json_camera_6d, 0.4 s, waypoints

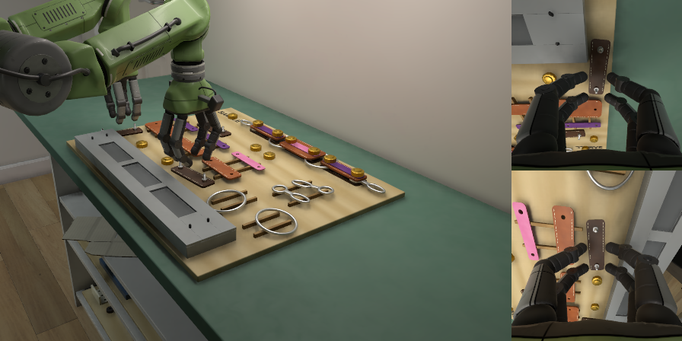R -123 -31 942, -2 90 44, -72 29 -63, 26, tips 18 -21 147, 18 21 146, -18 21 146, -18 -21 147. L -308 -132 1143, -2 90 43, -55 -37 75, 27, tips 18 22 146, 18 -22 147, -18 -21 146, -18 21 146. Base. Camera 442, 2 -90 -43
{"right": {"position": [-0.123, -0.031, 0.942], "rotation": [0.695, 0.328, -0.640, -0.719, 0.289, -0.632], "gripper": 0.026, "thumb": [0.018, -0.021, 0.147], "index": [0.018, 0.021, 0.146], "middle": [-0.018, 0.021, 0.146], "ring": [-0.018, -0.021, 0.147]}, "left": {"position": [-0.308, -0.132, 1.143], "rotation": [-0.834, 0.227, -0.503, -0.552, -0.371, 0.747], "gripper": 0.027, "thumb": [0.018, 0.022, 0.146], "index": [0.018, -0.022, 0.147], "middle": [-0.018, -0.021, 0.146], "ring": [-0.018, 0.021, 0.146]}, "base": [0.000, 0.000, 0.000]}

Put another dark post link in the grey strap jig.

{"right": {"position": [-0.124, -0.003, 0.956], "rotation": [0.695, 0.320, -0.644, -0.719, 0.286, -0.634], "gripper": 0.027, "thumb": [0.018, -0.022, 0.147], "index": [0.018, 0.022, 0.147], "middle": [-0.018, 0.022, 0.147], "ring": [-0.018, -0.022, 0.147]}, "left": {"position": [-0.309, -0.104, 1.159], "rotation": [-0.866, 0.202, -0.457, -0.500, -0.384, 0.777], "gripper": 0.027, "thumb": [0.018, 0.022, 0.146], "index": [0.018, -0.021, 0.146], "middle": [-0.018, -0.021, 0.146], "ring": [-0.018, 0.021, 0.146]}, "base": [0.000, 0.000, 0.001]}
